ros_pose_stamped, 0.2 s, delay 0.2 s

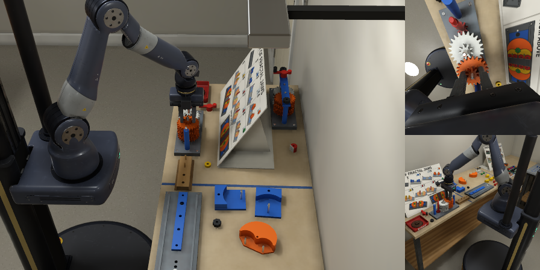R 402 217 903, 0 0 -100, 100 0 0, 30. Base. Camera 527 -1120 2022, -4 75 -67, 100 4 -2
pose: {position: {x: 0.4021, y: 0.2171, z: 0.9030}, orientation: {x: -0.708, y: -0.707, z: 0.000, w: 0.003}}
gripper: {position: 0.0302}
base: {forward: 0.0000, left: 0.0000, turn_left: 0.000}

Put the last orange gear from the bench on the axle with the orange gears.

pose: {position: {x: 0.4024, y: 0.2170, z: 0.9023}, orientation: {x: -0.708, y: -0.707, z: -0.001, w: 0.002}}
gripper: {position: 0.0422}
base: {forward: 0.0002, left: 0.0000, turn_left: 0.000}
